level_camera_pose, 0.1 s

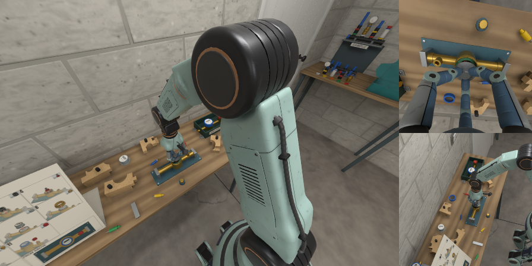R -116 561 388, 0 100 1, -97 0 -24, 16, tips 0 -16 146, 14 8 146, -14 8 146. Base. Camera 655, 0 73 69, 100 0 0
R471640347500600501403500476016t500500500i500500500m500500500 B500500500

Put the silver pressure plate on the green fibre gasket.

R471642347500600500403500476001t500505498i493497497m507496497
